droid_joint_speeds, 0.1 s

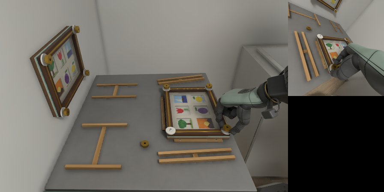R joints -56 -5 132 -33 -102 45, 377 259 834, 2 0 -100, 100 -6 2, 12, tips 20 35 149, 21 79 150, 8 54 84, -14 50 75. Torso joints 583. Base. Camera 186 765 1306, 63 -52 -58, -66 -75 -4

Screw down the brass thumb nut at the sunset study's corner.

[0.00, 0.00, 0.00, 0.00, 0.00, 0.00, 0.89, -0.063, 0.019, -0.001, 0.060, -0.016, -0.001, 0.000, 0.000, 0.000, 0.000, 0.000, 0.000, 0.000, 0.000, 0.000, 0.00]
